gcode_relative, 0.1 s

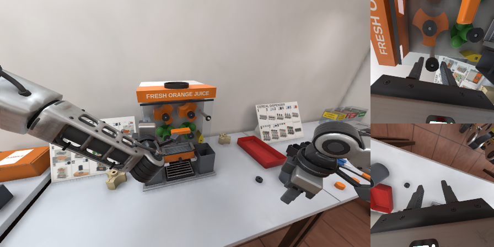R 352 -340 193, 15 0 -99, -65 75 -10, 45. L 564 94 330, 99 17 0, -2 10 -100, 42. Base. Camera 132 -8 537, 90 -8 -42, -9 -100 0

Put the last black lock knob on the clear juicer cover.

T2 G91 G1 X-2.8 Y-0.4 Z-0.1
